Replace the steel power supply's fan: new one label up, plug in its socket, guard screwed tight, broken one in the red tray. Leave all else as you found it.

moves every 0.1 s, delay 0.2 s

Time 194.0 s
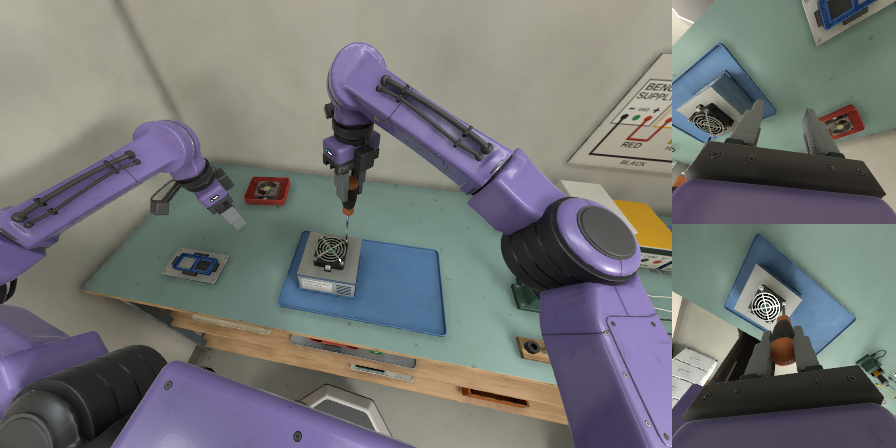C550 R506589344500600499566501575028e563559288 L438611346516598513436500577056e374573277 E516550

R500507500500468500500
R500507500500509500500
R501504500500544500500
R500504500500569500500e506482496
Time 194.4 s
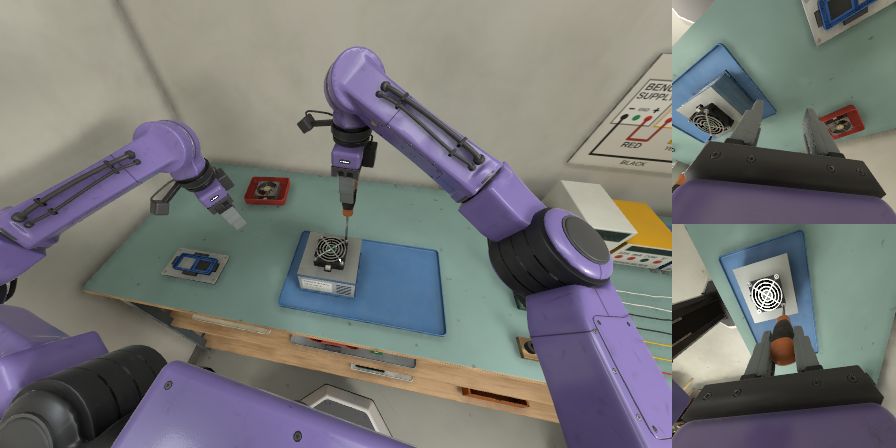C550 R506591344501600499525500597028e563563289 L438611346516598513436500577056e374573277 E516550

R501503500499580500500e505479495
R500503500499584500500
R500503500499585500500
R501503500499586500500e503476492
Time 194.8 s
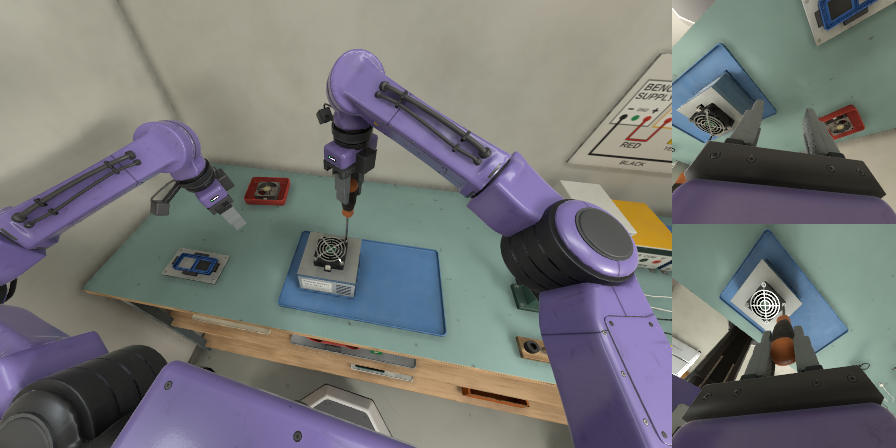C550 R506591344500600499584500554028e564556287 L438611346516598513436500577056e374573277 E516550

R501502500499586500500
R500502500499586500500e499478492
R500502500499586500500
R500502500499586500500
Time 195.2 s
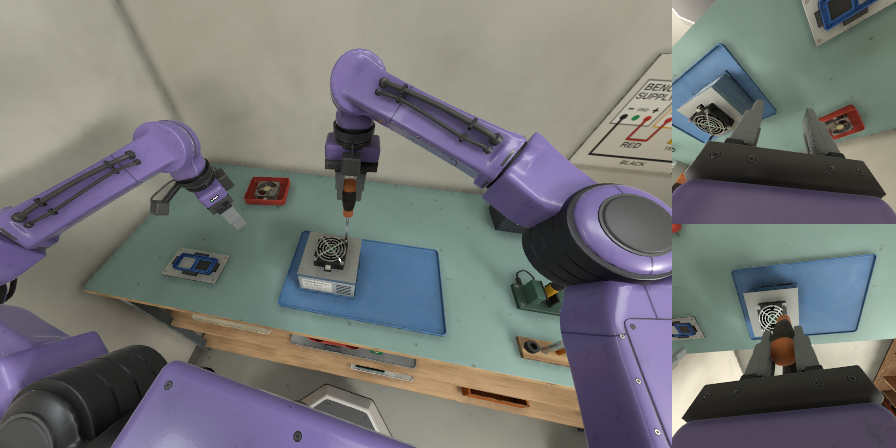C550 R507591344499600499595501469028e565549285 L438611346516598513436500577056e374573277 E516550

R500502499499586500500e494477490
R500502500499586500500
R499502500499586500500
R499502500499586500500e489481490
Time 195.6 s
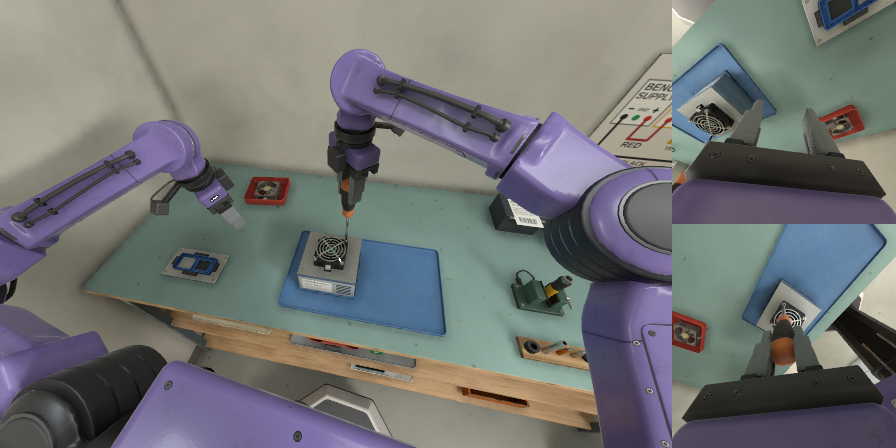C550 R507591344498600500535501406028e564541281 L438611346516598513436500577056e374573278 E516550

R499502500499586500500
R499502500499586500500e487484490
R500502500499586500500
R500502500499586500500
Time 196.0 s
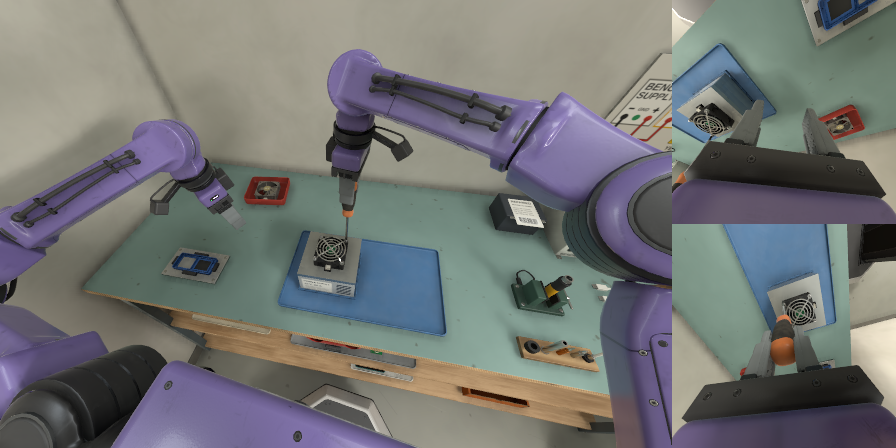C550 R506591343499600501448500414028e560535278 L438611346516598513436500577056e374573277 E516550

R500502500499585500500e480485488
R499502500499585500500
R499501500499581500500
R500498500499561500500
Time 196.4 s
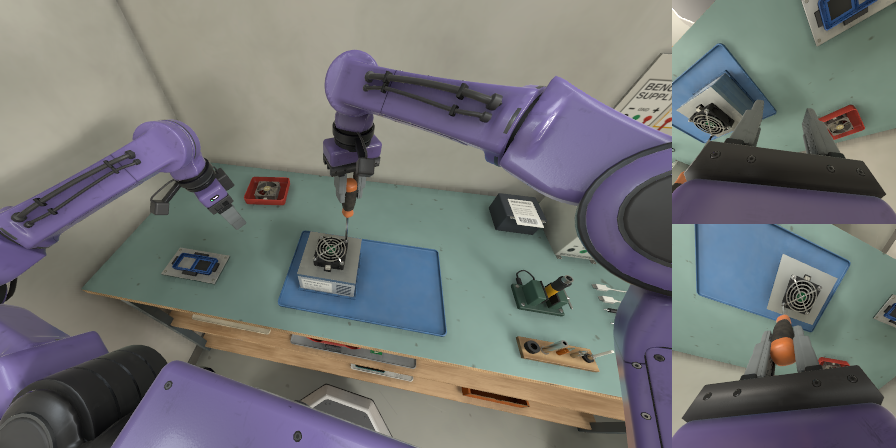C550 R506591344500600502401500487028e555530274 L438611346516598513436500577056e374573277 E516550

R500495500500533500500
R500495500500491500500
R500495500500457500500e514506507
R501498499500432500500e521510511
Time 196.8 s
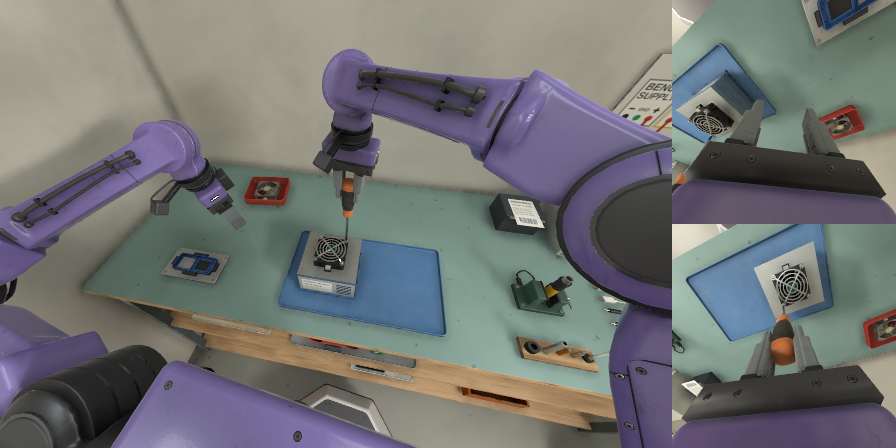C550 R506590343500600501406500533028e550528272 L438611346516598513436500577056e374573277 E516550

R501499500500421501500
R501500500500417501500
R501499500500416500500
R501499500501416500500
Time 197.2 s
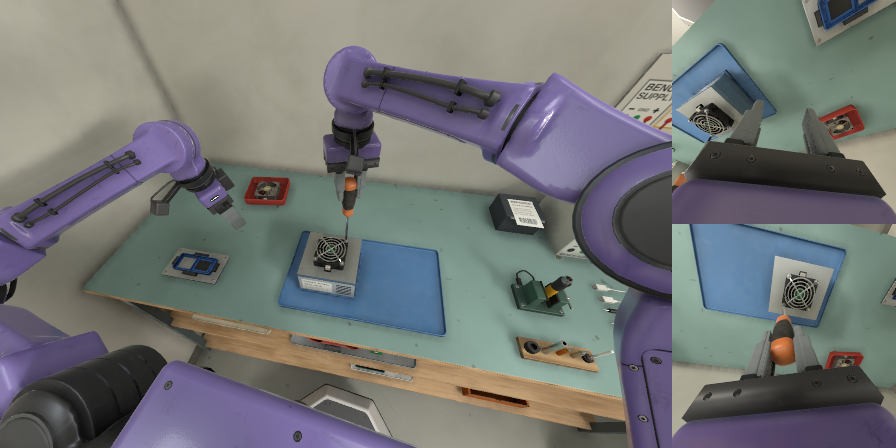C550 R506590343499600501408499460028e556532275 L438611346516598513436500577056e374573277 E516550

R501499500501415500500
R501500500501415500500
R501500500500415500500e512522512
R500500500500416500500
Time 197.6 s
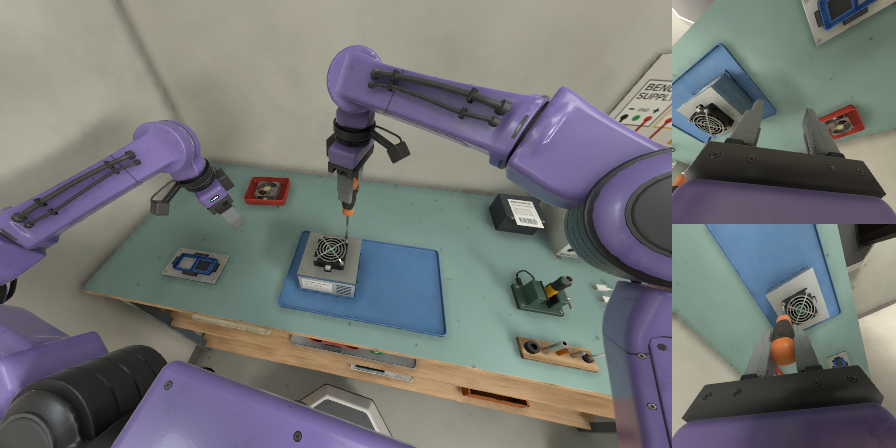C550 R507590343499600500474500404028e561536279 L438611346516598513436500577056e374573277 E516550

R500500500500416500500
R500500500500416500500e506526512
R501500500500415501500
R501500500500415501500
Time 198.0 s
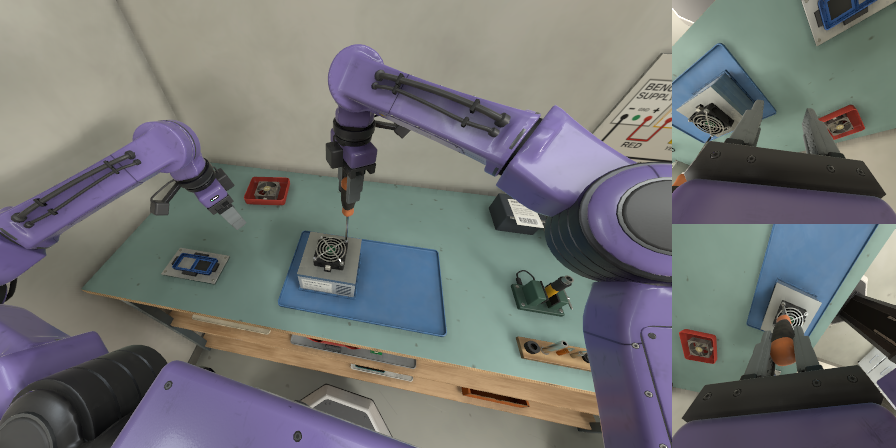C550 R507590343499600499558500419028e563543282 L438611346516598513436500577056e374573277 E516550

R501500501501415501500
R500500501501415501500e501525509
R499500500501415500500
R499500500501415500500
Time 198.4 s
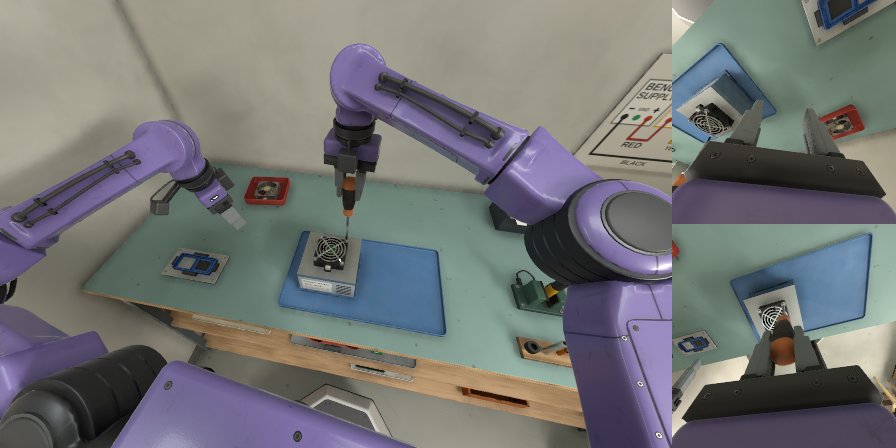C550 R507590343499600498600501495028e565550285 L438611346516598513436500577056e374573277 E516550

R500500500500416500500e496526507
R500500500500416500500
R500500500500420500500
R500500500500440500500
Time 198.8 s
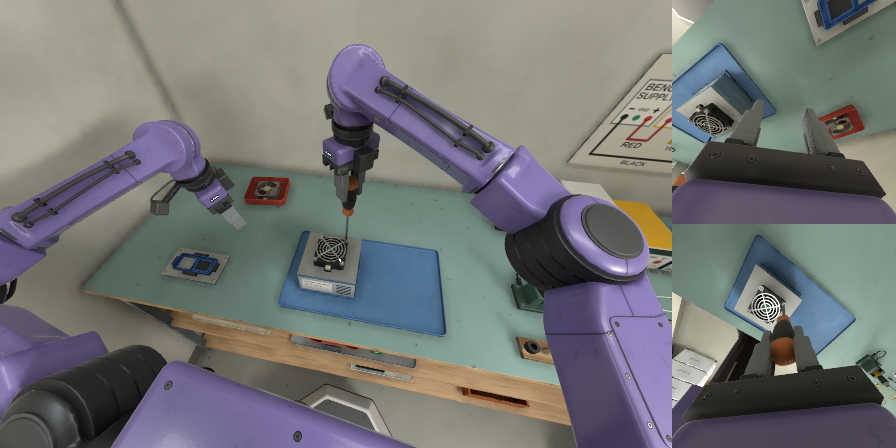C550 R507590344501600499566500575028e564558288 L438611346516598513436500577056e374573277 E516550

R500500500500464500500
hold
hold
hold
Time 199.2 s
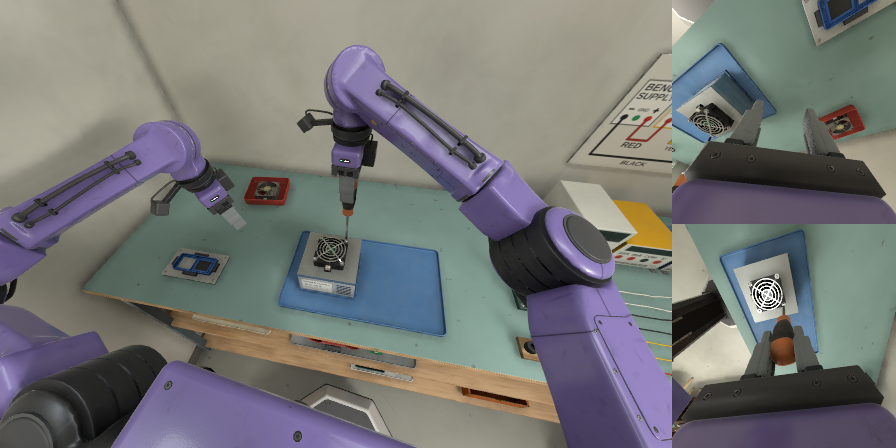C550 R506590344501600499520500598028e563562288 L438611346516598513436500577056e374573277 E516550

hold
R500503500
R500506500500504500500e500507501
R500507500500524500500e502501500
R500505499500549500500e505492498
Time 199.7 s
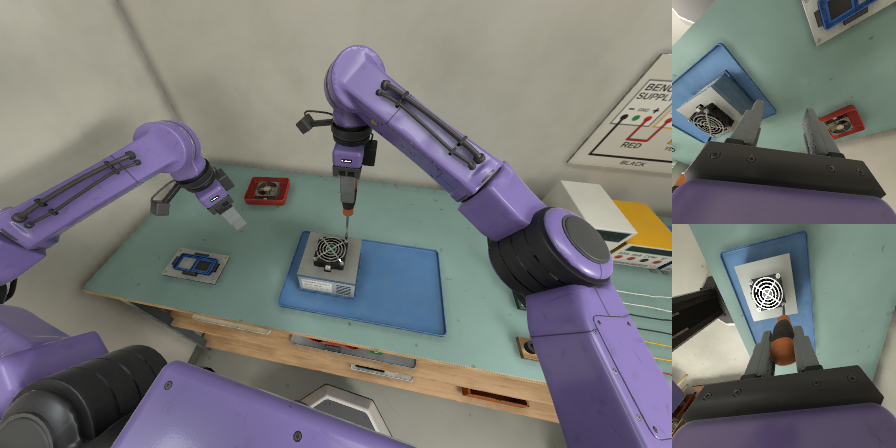C550 R506590344501600499519500598028e563563288 L438611346516598513436500577056e374573277 E516550

R501503499500569500500e506482497
R501503500500580500500
R501503500499584500500
R500503501499585500500e503475493
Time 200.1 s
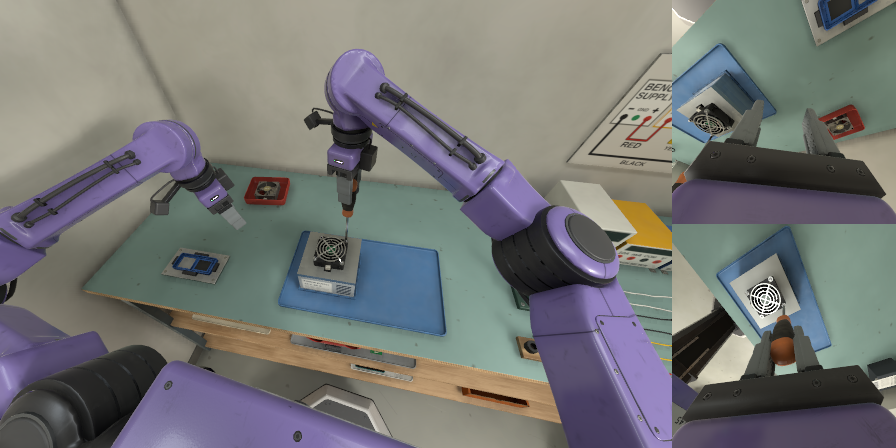C550 R506591344500600500562500578028e564559288 L438611346516598514436499577056e374573278 E516550

R500502500499586500500
R500502500499586500500e501478493
R500502500499586500500
R500502500499585500500
